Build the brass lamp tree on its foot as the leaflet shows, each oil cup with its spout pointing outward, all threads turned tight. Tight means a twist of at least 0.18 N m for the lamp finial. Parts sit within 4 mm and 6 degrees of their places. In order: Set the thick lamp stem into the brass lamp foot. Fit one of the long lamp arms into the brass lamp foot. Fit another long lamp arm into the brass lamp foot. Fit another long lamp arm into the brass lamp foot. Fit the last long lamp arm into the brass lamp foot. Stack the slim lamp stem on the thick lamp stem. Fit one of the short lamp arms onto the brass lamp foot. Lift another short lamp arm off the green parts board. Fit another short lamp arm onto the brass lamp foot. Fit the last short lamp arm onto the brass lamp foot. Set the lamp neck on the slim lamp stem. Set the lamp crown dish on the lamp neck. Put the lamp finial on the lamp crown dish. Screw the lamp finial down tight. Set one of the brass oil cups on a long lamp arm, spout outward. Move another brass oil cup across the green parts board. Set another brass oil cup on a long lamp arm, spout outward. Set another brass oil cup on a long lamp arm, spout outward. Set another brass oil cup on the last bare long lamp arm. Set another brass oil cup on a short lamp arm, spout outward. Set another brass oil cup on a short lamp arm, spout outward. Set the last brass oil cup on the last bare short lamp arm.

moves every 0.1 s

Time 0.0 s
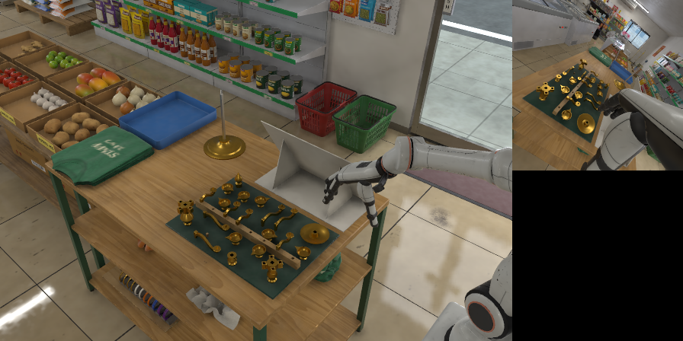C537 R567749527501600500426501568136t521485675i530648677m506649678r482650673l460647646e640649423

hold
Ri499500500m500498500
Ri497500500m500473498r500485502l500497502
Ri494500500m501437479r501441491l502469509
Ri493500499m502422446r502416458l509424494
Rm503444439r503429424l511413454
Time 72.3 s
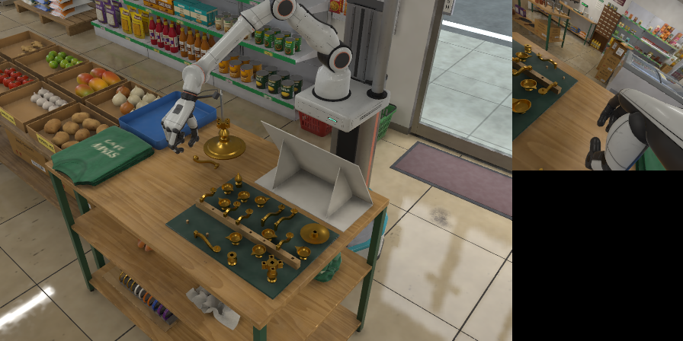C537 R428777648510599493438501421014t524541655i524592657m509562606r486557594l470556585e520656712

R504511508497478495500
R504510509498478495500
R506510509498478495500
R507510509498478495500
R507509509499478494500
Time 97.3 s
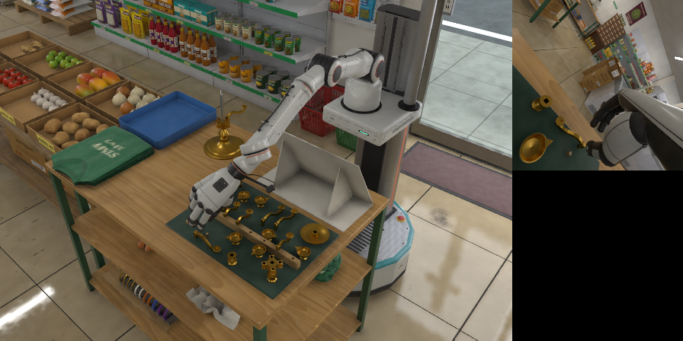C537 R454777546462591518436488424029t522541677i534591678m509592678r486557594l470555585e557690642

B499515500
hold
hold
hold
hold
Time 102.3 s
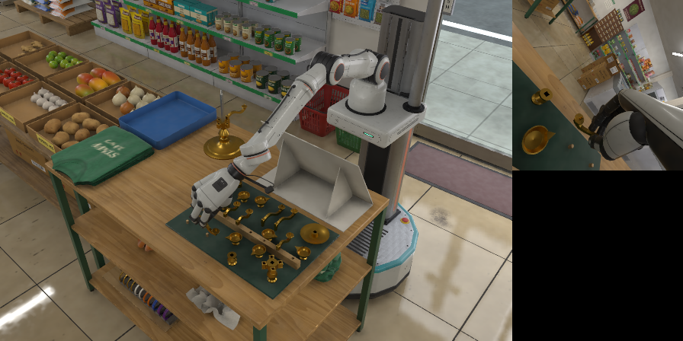C537 R452779553462591519433487427002t521554676i533578678m509577677r486558582l470558574e558686643

R497485547499514498500r499502498l500501498
R495484555499519498500
R495484558500522498500
R495484558500523497500r500502499
R495484560500524497500
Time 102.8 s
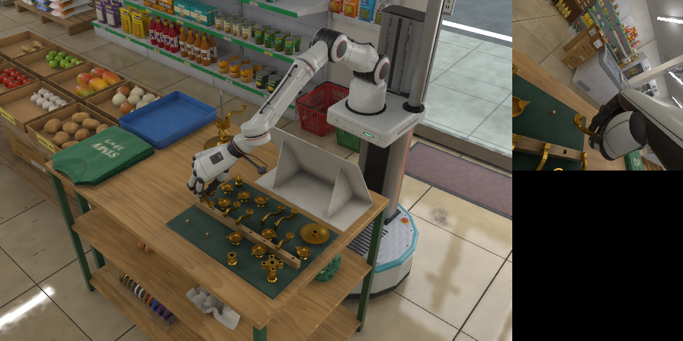C537 R450771581473593526412487454002t521554676i533578678m509577677r486560580l469559573e560670652

R495483560499524498500
R495483561499524498500
R494483560500524498500
R494484559500524498500
R495484560499524499500
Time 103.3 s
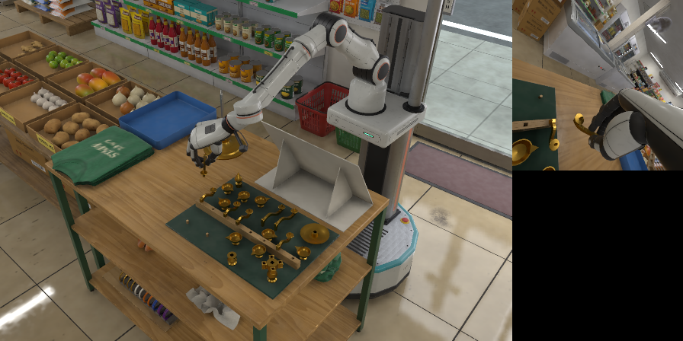C537 R448763614489594531401489497002t521554676i533578678m509577677r486561580l469559572e560661662

R495484560499524499500
R494483560499524499500
R495484560499523499500
R495484561499524499500
R495484560499523499500
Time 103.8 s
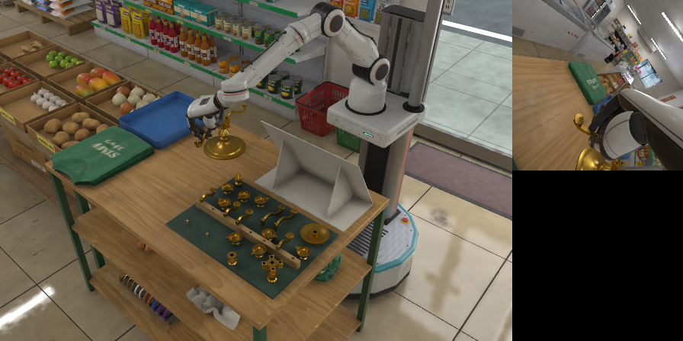C537 R446754646502596528409491540002t521554676i533578678m509577677r486561580l469559572e558656672

R496486554500520500500
R498489549500516500500
R501494542500511500500
R503500537501508500500
R507508531501506500500
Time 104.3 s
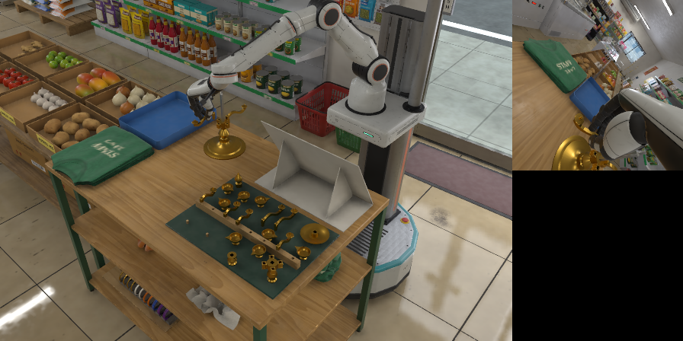C537 R446750671509597524423491563002t521554676i533578678m509577677r486561580l469559572e557653680

R509515525
R510516518501502500500
R509514512
R505508505
R503502502
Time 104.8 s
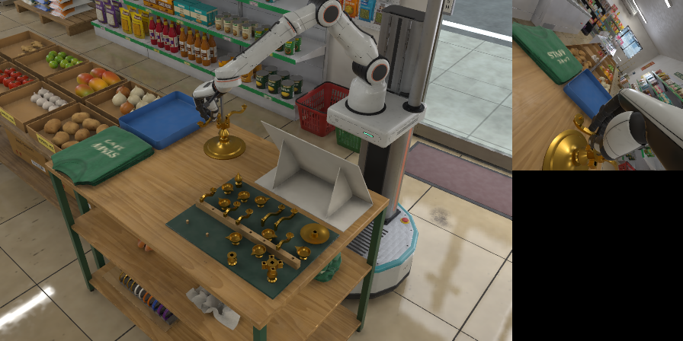C537 R450758680510596525425491566002t521554676i533578678m509577677r486561580l469559572e558652682

hold
Rt502524491m499490495
hold
hold
hold
R501499499
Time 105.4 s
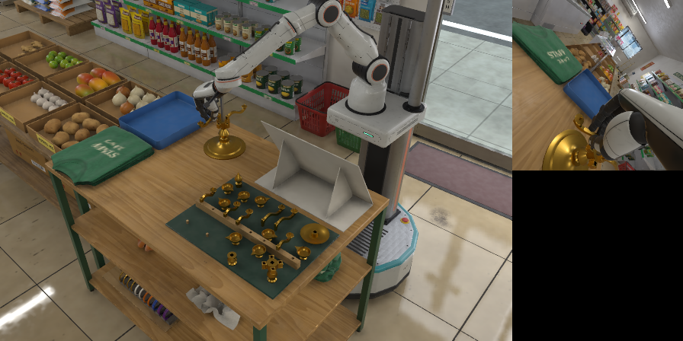C537 R450758680510596525425491566002t521554676i533577678m508577677r486561580l469559572e558652682

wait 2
R501498501
hold
R500499500499500500500
R499501500498502500500
R499503500498502500500
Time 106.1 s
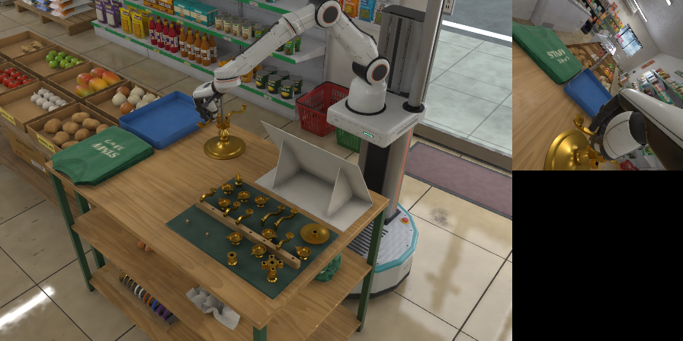C537 R449759679511597523426492567002t521554676i533577678m508577677r486561580l469559572e557652682

R500503500
R501503500
R501502500
R501502500
R501502500
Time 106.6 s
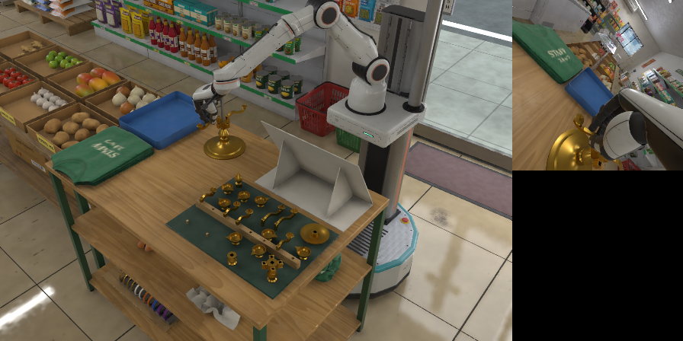C537 R449761679511597523426492567002t521554676i533577678m508577677r486561580l469559572e556653682

R501502501
R501501501
R501500500
R501500500
hold
hold
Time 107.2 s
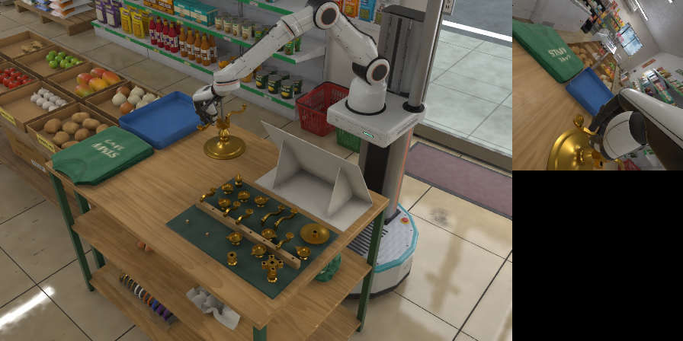C537 R449762679511597523426492567002t521554676i533577678m508578677r486561580l469559572e556653682

hold
R502499501499501501500
R502501501498501501500
R502502501498501501500
R502503501
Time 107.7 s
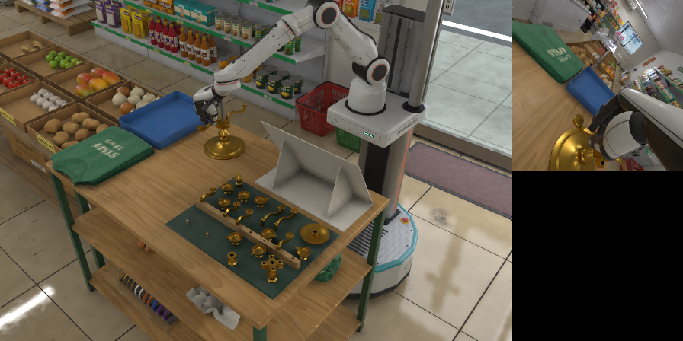C537 R449763679510597521427493568002t521554676i533577678m508578677r486561580l469559572e556653682

R502503501499500501500
R502503502498500502500
R502503501499500501500
R500503499502500498500
R499503499504501496500
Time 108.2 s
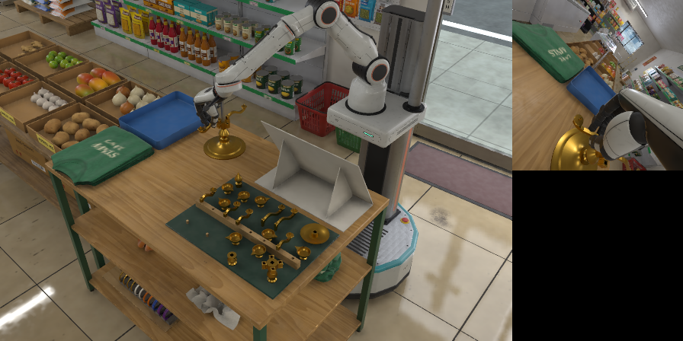C537 R450765679510597520427493568002t520554676i533577678m508578677r486561580l469559572e555654682

R500501499
R502499500500500500500
R502499501
hold
hold
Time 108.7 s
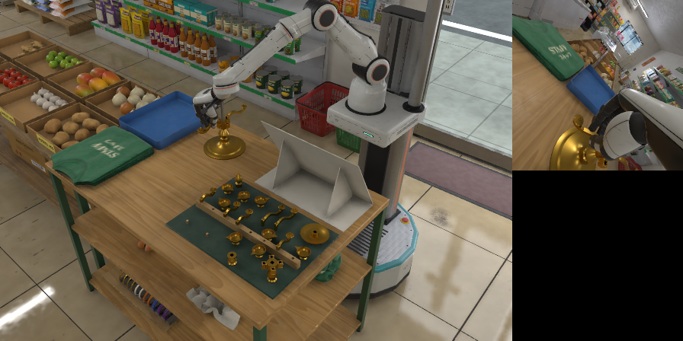C537 R449765679512597522427493568002t520554676i533577678m508578677r486561580l469559572e554655681

Rt501512496i499494498m500495498
Rt501500500i500499500m500499500
Rt500499500i500501500m500501500
Rt500499500i500502500m500502500
Rt500499500i500502500m500502500
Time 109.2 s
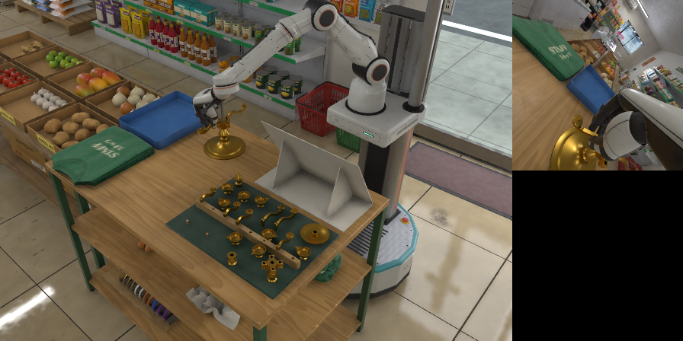C537 R449766679512597522427493568006t521552676i533579678m508580677r486561580l469559572e554655681

Rt500498500i500503500m500503500
R501499500t500494500i500506500m500505500r500497504l501498503
Ri500506500m500505500r500496505l501496505
Rt501497500r500497509l501498507
Rm501502500r500500506l500499504
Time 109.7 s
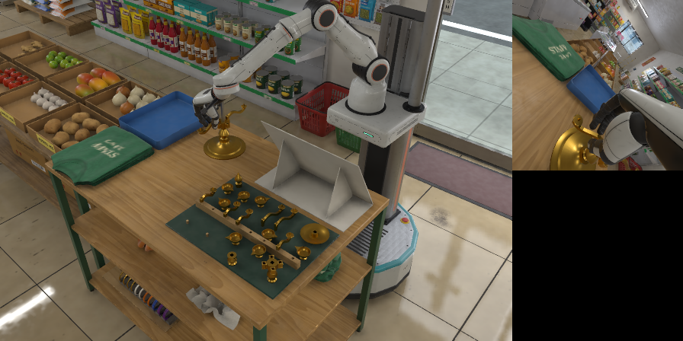C537 R449766679512597522427493568018t521546676i533586678m508585677r486557585l469556577e554655681

R501493501r500500504l500500503
R501482501r500500503l500500502
R502472499m500500501r500500503l501500502
R504468496r500500503l501500502
R507474491t500495500i500505500m500505500r500500503l501500502
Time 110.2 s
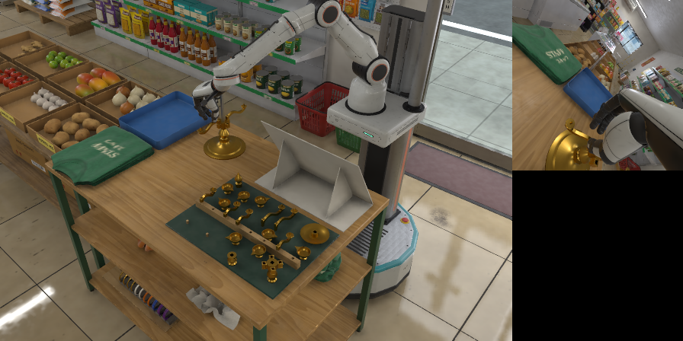C537 R450756678511597522427493568018t521546676i533586678m509586678r486558592l470556582e558652683

R511481484l500500503
R515490477499500500500
R520498471499500501500
R525504464498500501500
R530507456497499501500
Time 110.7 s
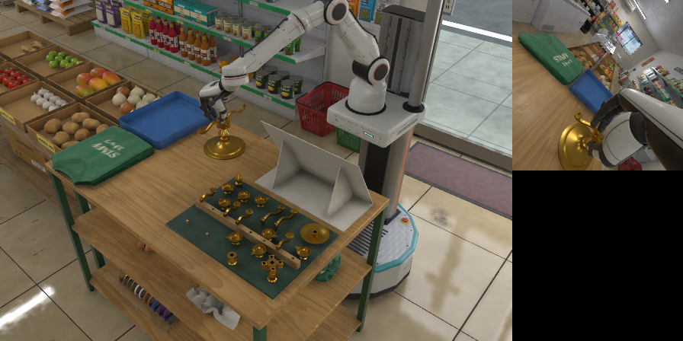C537 R459752664510597520427493568028t521542676i533591678m509591678r486557594l469556585e563649679

R532506452497499502500
R533507451497500502500
R533508451496500502500
R534509450495499502500
R533508452496499502500
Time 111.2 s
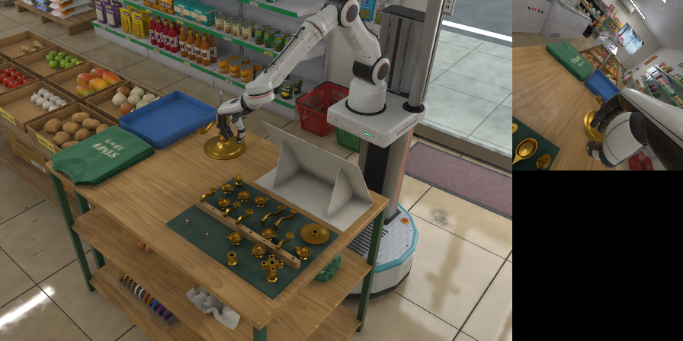C537 R476756636504599514427493568028t521542676i533591678m509591678r486557594l469556585e571648670

R533507452496500502500
R532508451496500502500
R533508451495499501500
R533508451495499501500
R532507452496500502500
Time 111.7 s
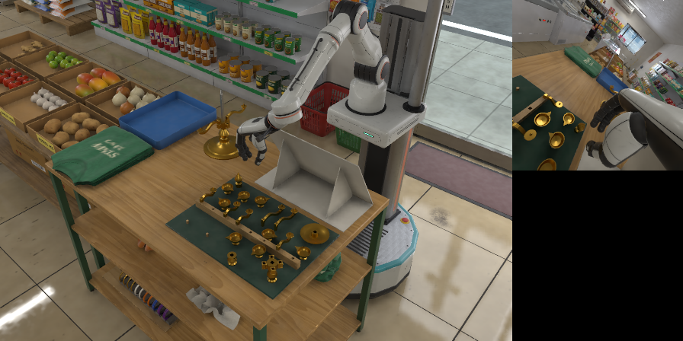C537 R493761609499600508426494567028t521542676i533591678m509591678r486557594l469556585e577651659

R532508451496499502500
R532508452495499502500
R531508453495499502500
R529507455496499501500
R527509459497499501500
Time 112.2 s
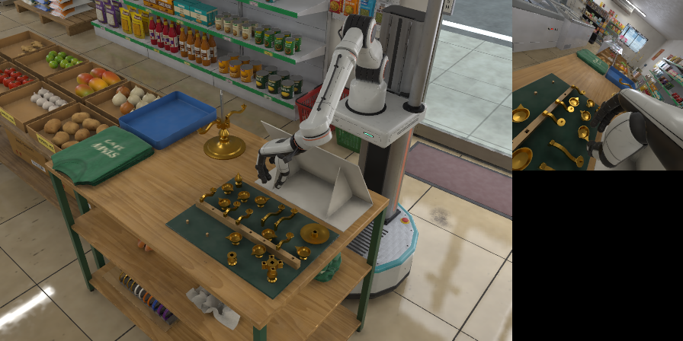C537 R510765581494600502426494567028t521542676i533591678m509591678r486557594l469556585e583659646

R521511467497500501500
R515515475
R510519483
R505522489
R502521495
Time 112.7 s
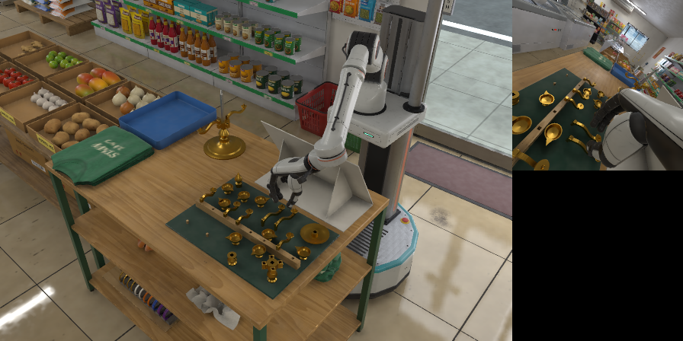C537 R518775568493600500426495567028t521542676i533591678m509591678r486557594l469556585e585669637

R499514499
R499505501
hold
hold
hold
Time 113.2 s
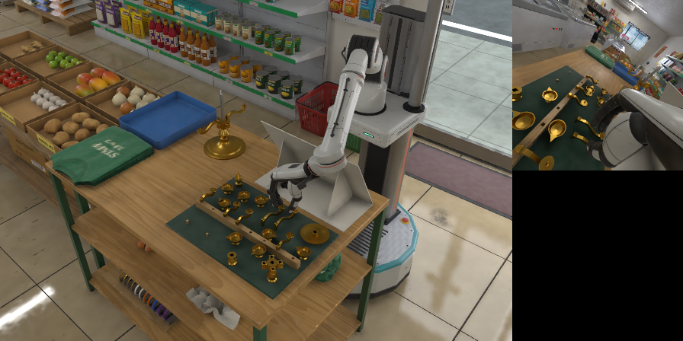C537 R518779567493600499426495567028t521542676i533591678m509591678r486557594l469556585e585670636

hold
hold
R499499502
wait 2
R500499502
hold
R500501501t500502500i500497500m500498500
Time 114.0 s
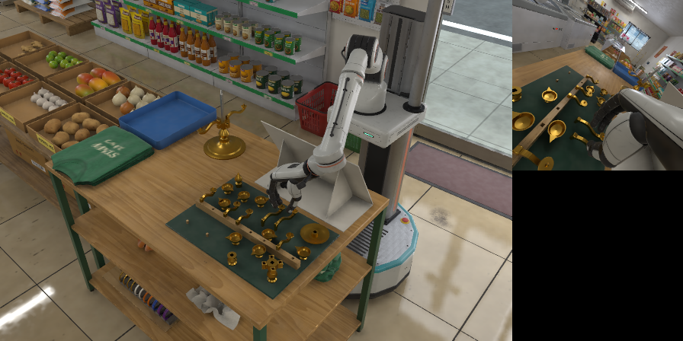C537 R517779567493600499426495567028t521542676i533591678m509591678r486557594l469556585e585670636

R500509501499500500500i500499500m500499500l501500500
R499518500t501507499i500496499m500497499r500500498l501500498
R498523500t500503500i500498500m500497500r500499500l501500500
R498524500t500504499i500497499m500498499r500500499l500500499
R499519501t499499501i500500501m500500501r500500501l500500501
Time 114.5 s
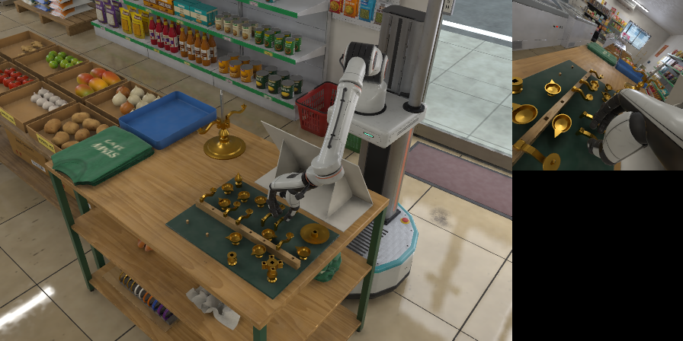C537 R517790567493600499426496567019t522547676i533587677m509588677r486557593l470556584e583676633

R499511501t500501500i500499500m499500500
R499505501t500506499i500497500m500497500r500500497l500500498
R500502501t500503500i500496500m500496500r500500501l500500501
R500500501t500502501i500495500r500500501
Rt500501501i500496500m500496501
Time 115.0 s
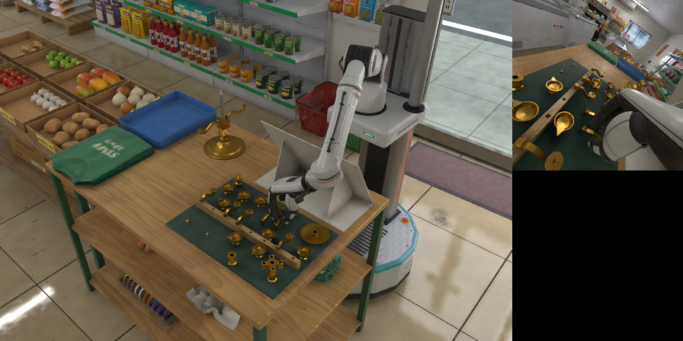C537 R516793567493600498426496567012t521550677i533582678m509585678r486557594l470556585e583677632

Rt500503500i500495500m500496500
Rt500505500i500495500m500495500
Ri500495500m500495500
Rt500499500i500499500m500495500
Rt500502500i500498500m500499500
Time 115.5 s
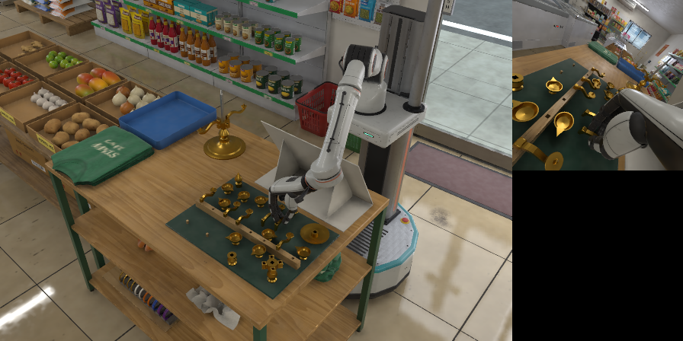C537 R516793567493600498426496567006t521551677i534578679m509578678r486557594l470556585e583677633

Rt501509497i499495498m500498498r500500498l501500498
Rt501517495i499493497m500496497r500500496l501500496
Rt502520493i498491496m499493496r500500496
R500497502t502518494r500500496l501501496
R500489502m499492496r500500496l501501496
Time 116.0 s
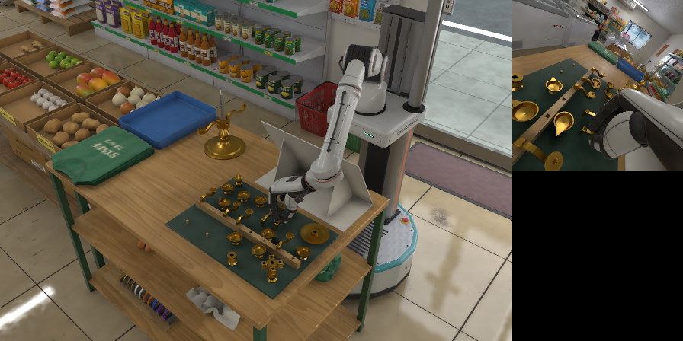C537 R517792567493600498426496567003t521554676i534578678m509579678r486557589l470556580e583677633

R499480502i498490497r500500496
R495474506i498491497r500501496l500501497
R490473513500502500500r500501496l500501497
R481478522500506500500
R472483530501510499500r499501496l500501497
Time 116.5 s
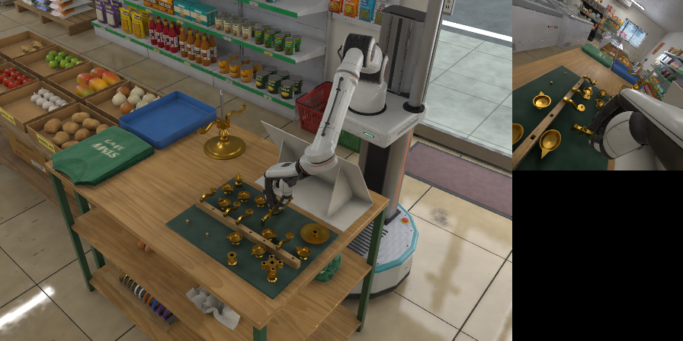C537 R510780573492600498430496571003t521554676i534577678m509579677r487558583l470558575e582670638

R464485539502515498500
R460484542501520498500
R461484542501523498500r500502498l500501498
R463485541502524498500
R465486542502523498500
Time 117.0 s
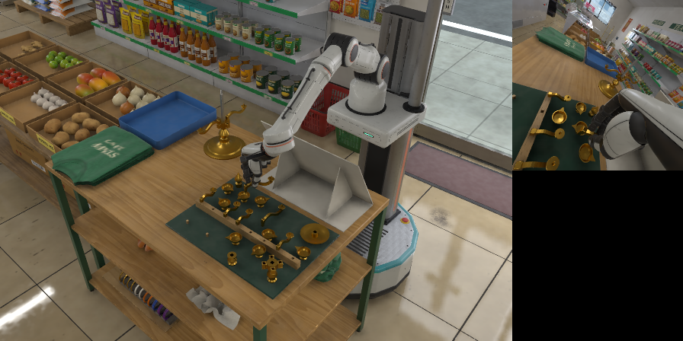C537 R490772596497600502463497593003t521554676i534577678m509579677r486560580l469560572e568672644

R469487542502522497500r499502499
R473487544501522497500
R476487545501522498500
R479488546501522498500
R484489544501520498500
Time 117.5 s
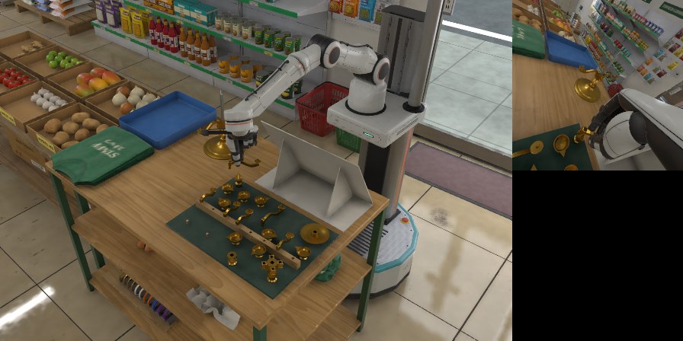C537 R477766620502600503503497600003t521554676i534577678m509579677r485561579l469560572e555677651

R487489546501520498500
R490489547501520497500
R492490549500520497500
R495490551500521497500
R498489556500523497500
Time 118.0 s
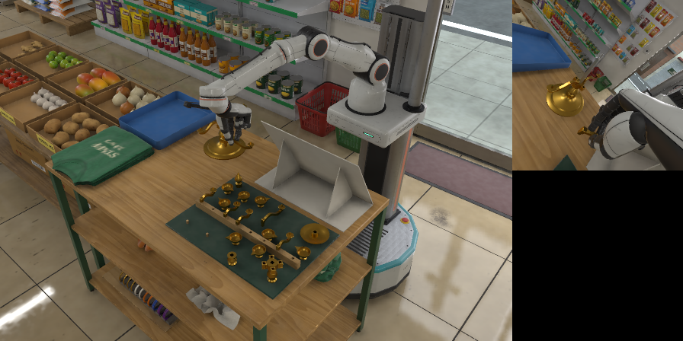C537 R473760646507600500542497591003t521554676i534577678m509579677r485561579l469560572e546675664

R500489559500524497500
R501488561500522497500
R501489560500518498500
R500492555500513498500
R499496545500508499500
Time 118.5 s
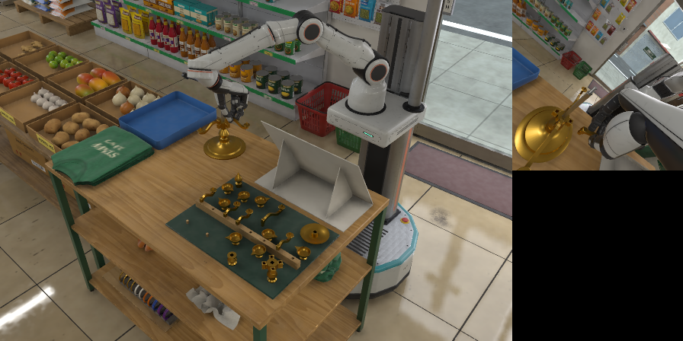C537 R472755677510599495570497572003t521554676i534577678m509579677r485561579l469560572e543667682

R497504529
R496509517
R498508508501500499500
hold
hold
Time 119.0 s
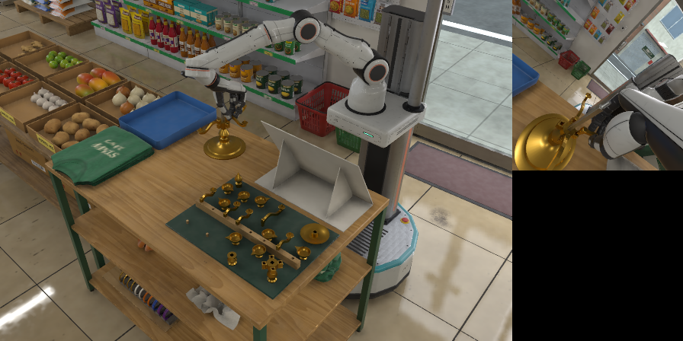C537 R471758684511599495571496570003t521554676i534577678m509579677r485561579l469560572e541668686

hold
hold
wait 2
R502499499
hold
hold
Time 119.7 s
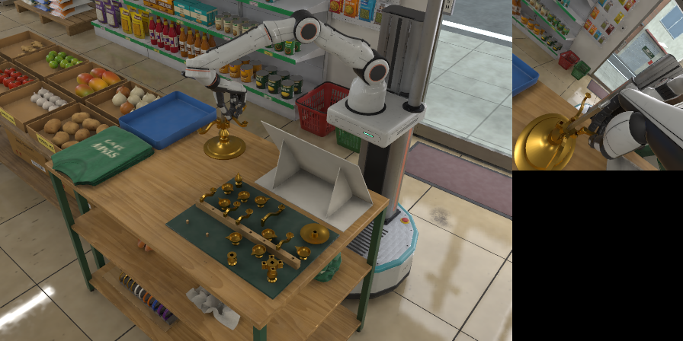C537 R471758683511599496571496571003t521554676i534577678m509579677r485561579l469560572e541668686

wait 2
R502499501
R502501502
R501502501
R501503500
R501503500
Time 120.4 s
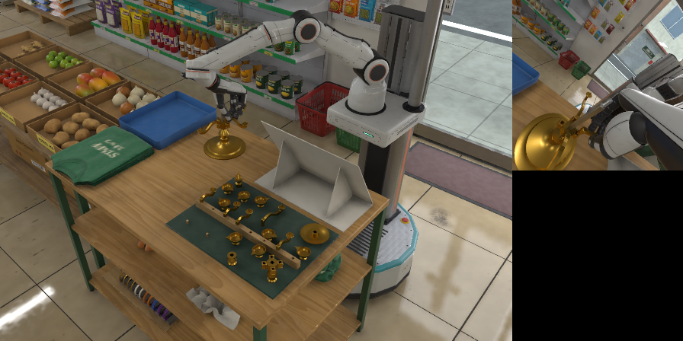C537 R471760684511599496571496571003t521554676i534577678m509579677r485561579l469560572e541668686

R501502501
R501501501
R502501501
R502501500
R501500500
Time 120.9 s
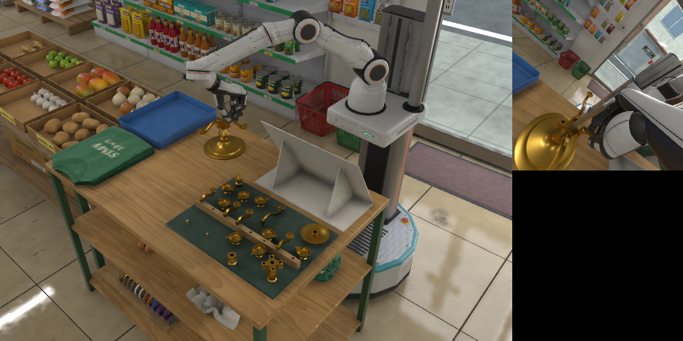C537 R471761684511599496571496571003t521554676i534577678m509579678r485561579l469560572e541669686

hold
hold
hold
R501500500499500499500
R501501501
R500503501498500499500t503517494i498490496
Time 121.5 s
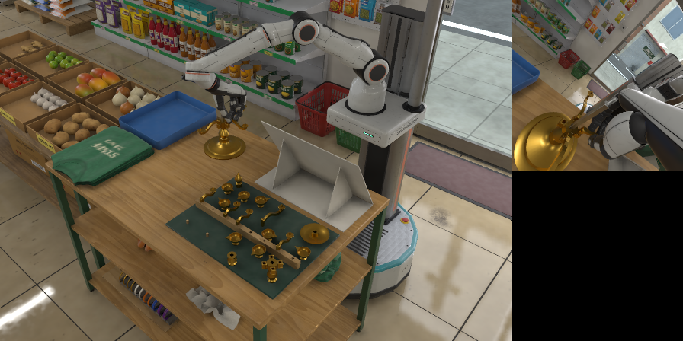C537 R471762684512599495571495571003t521554676i534577678m509579677r485561579l469560572e540670686

R500503501
R500504501499500499500
R500504501499500499500
R501503501
R503502500502500502500
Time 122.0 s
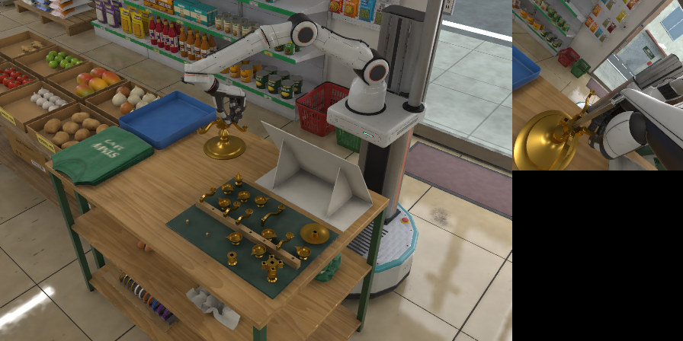C537 R471765684513599494571495571002t521554676i534577678m509579677r485561579l469560572e539671686

R503501499503500504500
R502500499
hold
hold
R501500500t501509497i498495498m500496498
Rt500499500i500499500m500499500
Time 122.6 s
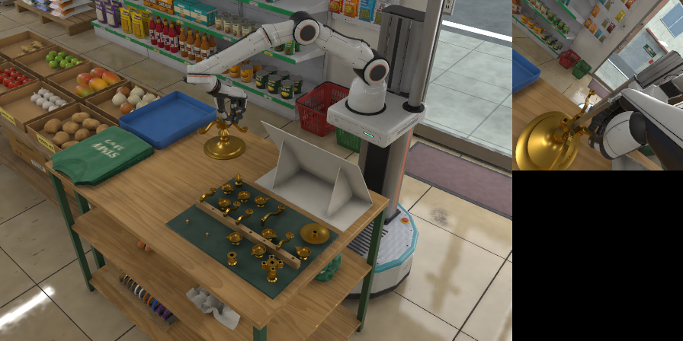C537 R471765684510599496571496570003t521554676i534577678m509579677r485561579l469560572e540669686

Ri500501500m500501500
Rt500499500i500502500m500502500
Rt500499500i500502500m500503500
Rt500498500i500503500m500503500
Rt500493500i500508500m500506500r500498505l501498505
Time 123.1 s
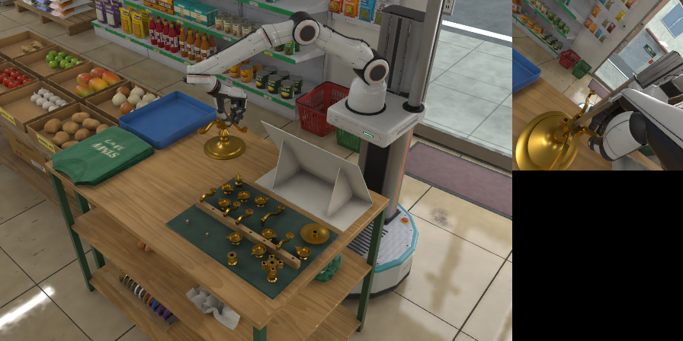C537 R471765684510599496571496570010t521551677i534581678m509583678r485561579l469560572e540670686

Rt500494500l500498504
Rr500497510l501497508
Rl500499505
R501492500r500500505l500500504
R501480501r500500503l501500502
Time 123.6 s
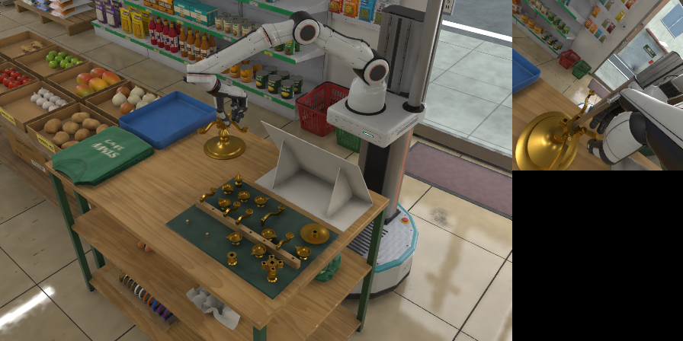C537 R471763684510599496571496570020t521545677i534587678m509587678r486558590l469557581e540669686

R501470498500499500500t500496500i499504500m500505500r500500503l501500502
R500466495500498500500l501500502
R498469487501497500500r500499502l500500502
R496475479501495500500i500501500m500501500
R494483470501492501500l501499501
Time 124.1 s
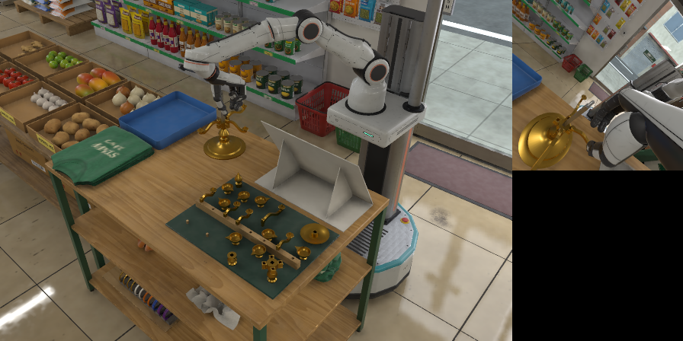C537 R469747677509599497566496575028t521542676i533591678m509592678r486557593l469556584e542667684

R492487461501489502500l501499501
R493491459502487502500
R496494462502485502500
R501498465501485502500
R505500463500484502500
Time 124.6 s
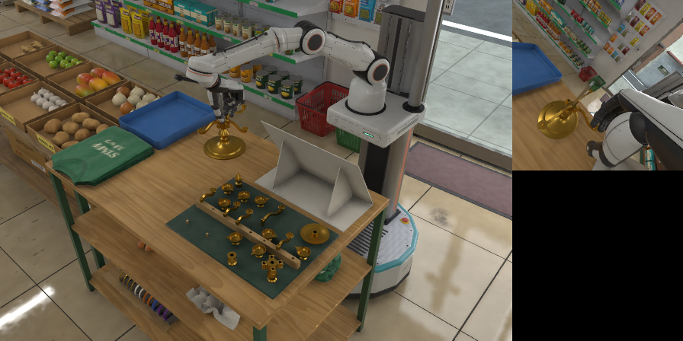C537 R466744657507600502545495589029t521542676i533591678m509592678r486557594l470556584e543673672

R509502461501483503500
R513504458501482504500
R518507455500480504500
R523510452500478504500
R527512450499476505500
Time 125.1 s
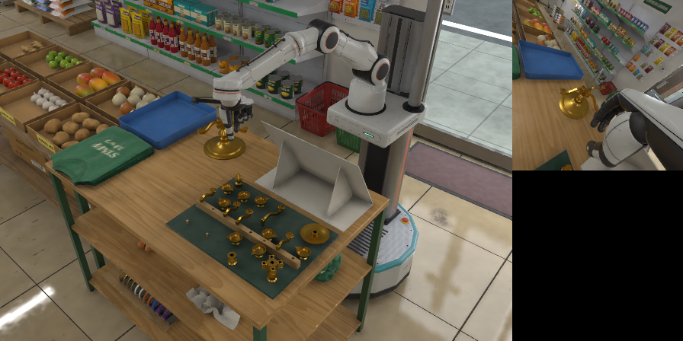C537 R474748632500600505509495599029t521541676i533591678m509592678r486557594l470556584e554667661

R530514448499475505500
R532515448499474505500
R533517450498473504500
R534517451498473504500
R536518450497473504500
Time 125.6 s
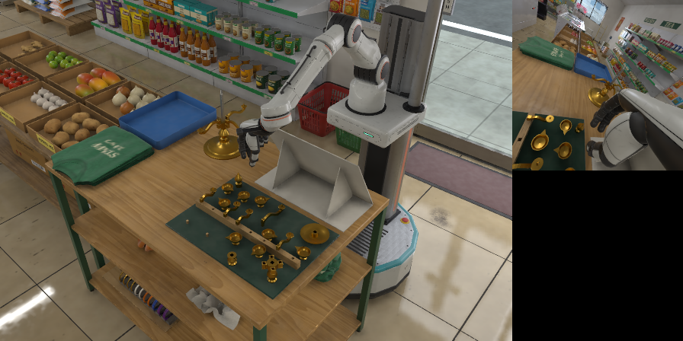C537 R491758604491600501460495591029t521541676i533591678m509592678r486557594l470556584e571659653

R534517451497474504500
R533517453497476503500
R529517458497480503500
R524518464497485502500
R517521472497490501500
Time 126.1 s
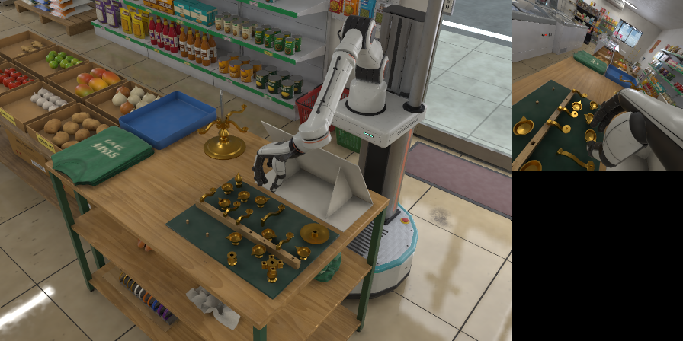C537 R506768580486599494430495571029t521541676i533591678m509592678r486557594l470556584e582658647

R511524478498494500500
R506525486498496500500
R502524493
R499516499
R499507501
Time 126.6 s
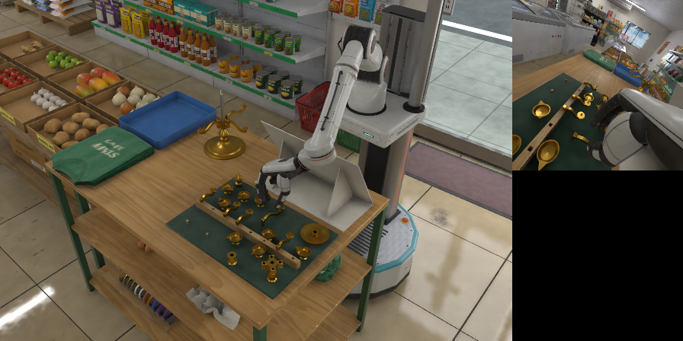C537 R508779573487599492426496567029t521541676i533591678m509592678r486557594l470556584e582665641

hold
hold
hold
hold
R499499503
hold
